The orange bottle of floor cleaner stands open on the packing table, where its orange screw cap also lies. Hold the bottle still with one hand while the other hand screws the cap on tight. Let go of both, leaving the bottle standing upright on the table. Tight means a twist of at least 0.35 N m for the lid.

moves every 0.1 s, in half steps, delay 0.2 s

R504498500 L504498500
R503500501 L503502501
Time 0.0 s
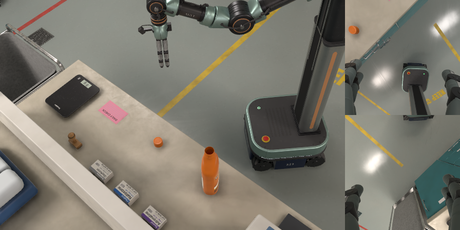C553 R467768653500600500504500400126t500425646i512574647m488574647e542736655 L471768534500600500496500600126t500575645i512426647m488426647e547736537

R503508501e497504499 L503508501e497504499
R503520501e497518499 L503520501e496518500
R504532500e497530499 L503532501e497530499
R502542499e497536499 L503542501e497536499
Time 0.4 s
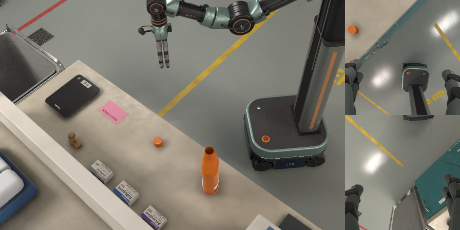C553 R467769653500600500504500400126t500425646i512574647m488574647e542736655 L471769534500600500496500600126t500575645i512426647m488426647e547737537

R502552499e500542500 L503550501e500542500
R504554500e500544500 L504552500e500544500
R504544500e498540501 L504546500e498540501
R504540500e497538499 L504542500e497540499
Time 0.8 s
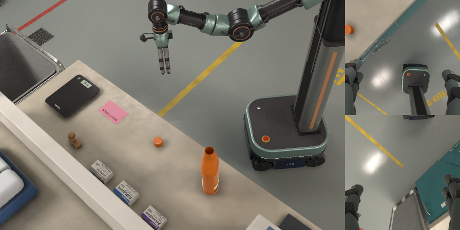C553 R467779653500600500504500400126t500425646i512574647m488574647e542745655 L471779534500600500496500600126t500575645i512426647m488426647e547745537

R503540501e496538500 L503540501e497538499
R503544501e497540499 L503542501e496540500
R503546501e497542499 L503546501e497542499
R503546501e497542499 L503546501e497542499
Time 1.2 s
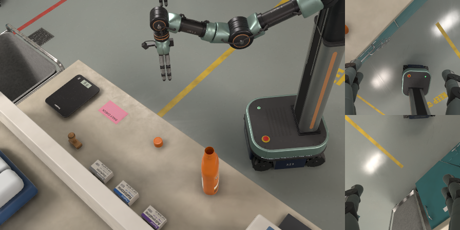C553 R467788653500600500504500400126t500425646i512574647m488574647e543754655 L471789534500600500496500600126t500575645i512426647m488426647e547755537

R504544500e497542499 L503544501e497542499
R504542500e497542499 L504542500e497540499
R503540501e497540499 L504540500e497540499
R503544501e497540499 L504544500e497540499
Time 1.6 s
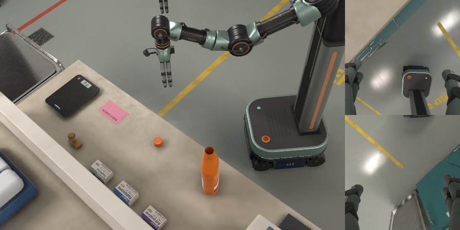C553 R467798653500600500504500400126t500425646i512574647m488574647e543764655 L471798534500600500496500600126t500575645i512426647m488426647e547764537

R503544501e497540499 L503546501e497540499
R503542501e497538499 L502542499e497538499
R503542501e497538499 L503540501e497538499
R504540500e497538499 L503540501e497538499
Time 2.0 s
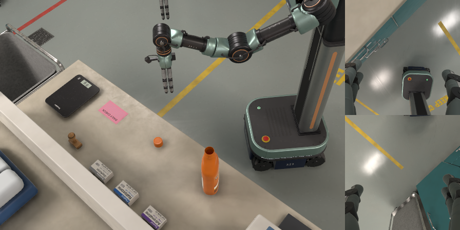C553 R467808653500600500504500400126t500425646i512574647m488574647e543774655 L472808534500600500496500600126t500575645i512426647m488426647e547774537

R504536500e497536499 L503538501e496536500
R502528499e495532499 L503528501e495534499
R502518499e495520499 L503516501e496522500
hold
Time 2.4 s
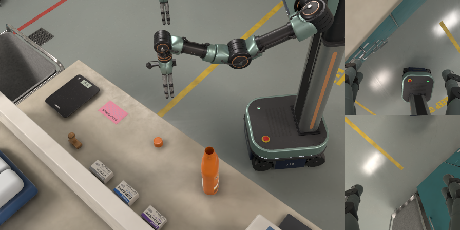C553 R467816653500600500504500400126t500425646i512574647m488574647e543782655 L471816534500600500496500600126t500575645i512426647m488426647e547783537

hold
L504498500
hold
hold
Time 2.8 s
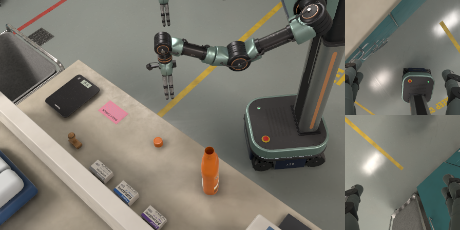C553 R467817652500600500504500400126t500425646i512574647m488574647e542786655 L471817534500600500496500600126t500575645i512426647m488426647e547786537

L502500499500544500500t500495500i500505500m500505500
L502500499500590500500t500488500i500512500m500512500
L503498501500612500500t500488500i500512500m500512500
L503498501500612500500t500490500i500511500m500511500
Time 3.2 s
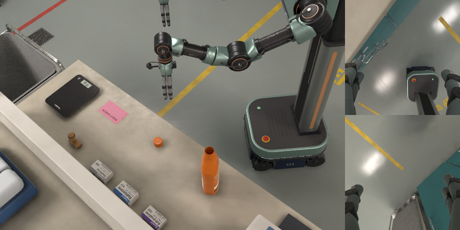C553 R467818652500600500504500400126t500425646i512574647m488574647e542786655 L471818534500600500517500599126t500572646i512429647m488429647e547786537

L503498501500612500500t500493500i500511500m500511500
L503498501500612500500t500495500i500511500m500511500
L503498501501614502500t500495500i500511500m500511500
L504498500500614500500t500494500i500511500m500511500
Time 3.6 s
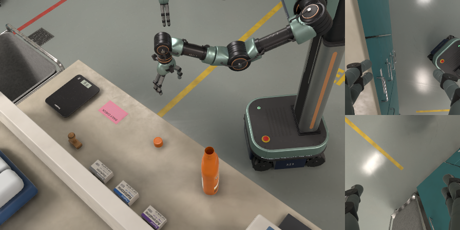C553 R467817652500600500504500400126t500425646i512574647m488574647e542786655 L471818534500600500582500558098t500559646i512444647m488444647e547786537

L504498500500616500500t500492500i500511500m500511500
R503498501 L501500497500606500500t500492500i500504500m500504500
L483510487497574507500t500491500i500505500m500505500
L467520471496534514500t500491500
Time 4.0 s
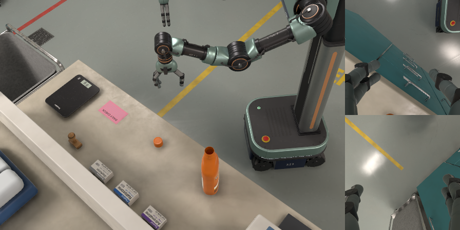C553 R467817652500600500504500400126t500425646i512574647m488574647e542786655 L471818534500600500598500481078t500552646i512457647m488457647e547786537

L456526445494520517500t500500499i500501500m500501500
L457524423491520517500t500497499i500506499m500506499
L473510407489524513500i500502500m500502500
L491492398487526510500t500495500i500501500m500501500
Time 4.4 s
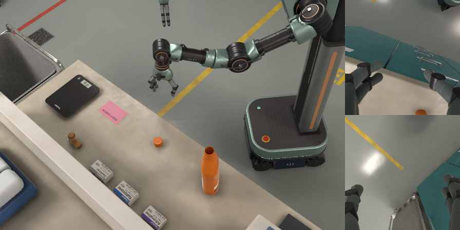C553 R467818653500600500504500400126t500425646i512574647m488574647e542786655 L464822526491600497588507454069t500545646i512459647m488459647e546785534

L504478397486528508500t500493500i500503500m500503500
L512472398485528506500t500497500i500499500m500499500
L517470399485528506500
L518472401485528506500t500501500
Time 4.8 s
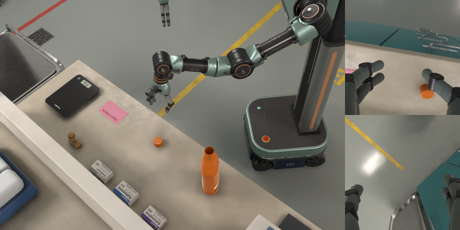C553 R467817652500600500504500400126t500425646i512574647m488574647e542786655 L461821505483598491577507437060t500540645i512463647m488463647e547783524

L519476403485530506500
L514484410485530506500
L508504430487524505500
L500524453490518503500
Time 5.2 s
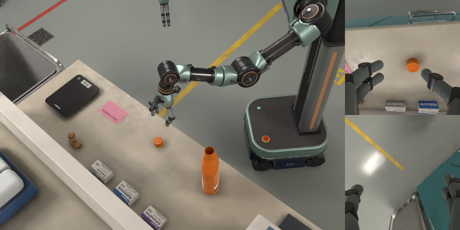C553 R467818652500600500504500400126t500425646i512574647m488574647e542786655 L464816484477596485562503422061t500540645i512461647m488461647e551784513

L495530480495510503500
L495524491
L497514499
hold
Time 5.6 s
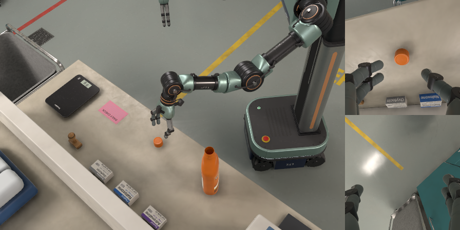C553 R467818652500600500504500400126t500425646i512574647m488574647e542786655 L463820475472595483553500415062t500540645i512461647m488461647e554785508

hold
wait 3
L505496504
L505494504
hold
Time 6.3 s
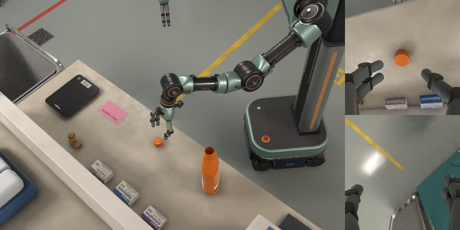C553 R467817652500600500504500400126t500425646i512574647m488574647e542786655 L463822475472594483553500415062t500540645i512461647m488461647e554785508

hold
hold
L499514498t500499500i500501500m500501500
L494530494t500496500i500503500m500503500
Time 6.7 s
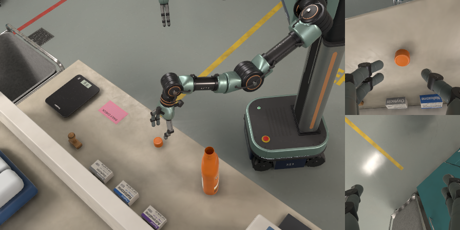C553 R467817652500600500504500400126t500425646i512574647m488574647e542786655 L463821476472594483553500415062t500540645i512461647m488461647e554785508

L489546493499500498500t500497500
L486550492t500497500
L487548494t500493499i500506499m500506499
L491538493t500498500i500501500m500501500
